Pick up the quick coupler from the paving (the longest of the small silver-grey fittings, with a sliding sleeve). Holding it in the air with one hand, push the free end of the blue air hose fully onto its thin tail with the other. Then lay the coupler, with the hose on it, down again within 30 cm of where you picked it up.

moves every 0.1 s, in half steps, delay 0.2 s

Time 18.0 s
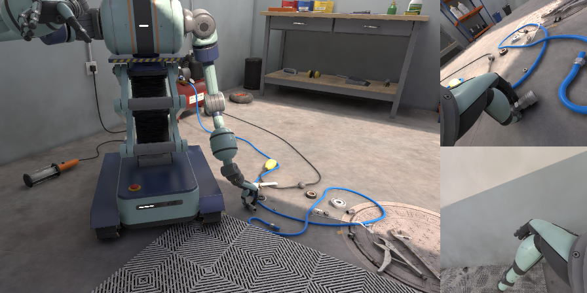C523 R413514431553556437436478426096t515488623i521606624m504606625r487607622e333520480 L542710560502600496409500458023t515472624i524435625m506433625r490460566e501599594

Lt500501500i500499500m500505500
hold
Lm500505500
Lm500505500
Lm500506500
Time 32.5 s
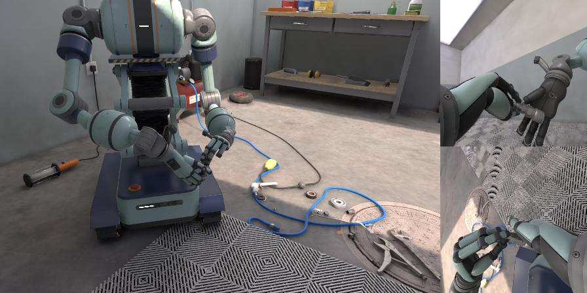C523 R489619487554524581541576450000t564596580i523580605m504584611r487578605e382577495 L493614478460549423480578560000t515463624i527443626m506457622r490457556e495597604

Ri499489492m500487491r501488491 Lt506478491i492519491
Ri500490491m501489490r500490490
Ri500492490m501490489r500491490 Li495519491m499505497
Ri500493490m500492489r500493489 Lt503478491i502518493
Ri500499499m500494489r500494489
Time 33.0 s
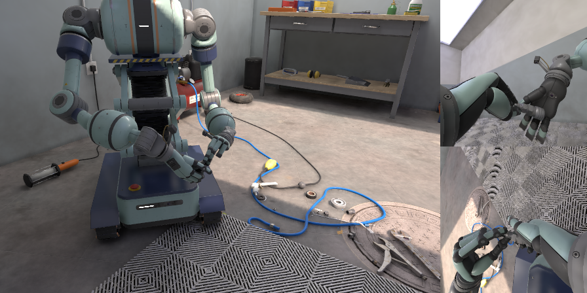C523 R488619487554524581541576450000t564596580i522564594m505565599r488560593e382577495 L493614478460549423480578560000t517463624i518442626m505461620r490457556e495597604

Ri500501502m500493488r500494489 Lt501480492i499518492
Rm500493488r500494488
Rm500493488r500494488
Ri500499499m499500500r500500499
Rt499501500i500498498m500500499r500501500 Lt501481493
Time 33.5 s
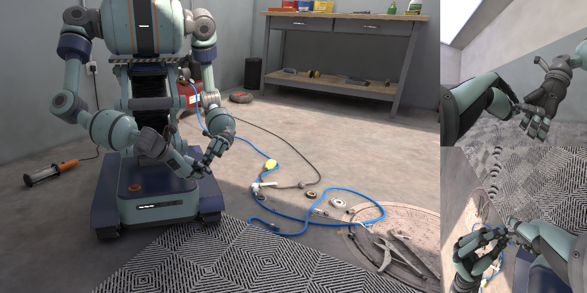C523 R488619487554524581541577450000t564596580i522560590m505553581r488549575e382577495 L493614478460549423480578560000t517461624i521442626m505462620r490457556e496597604

Rt497501499i500498497m500500498r500500499
Ri500497497m501499497r500500498
Rt498501499i500497496m500499497r500500498 Lt500481493
Rt495502499i500497496m500499496r500500498
Rt495503499i500497496r500500497
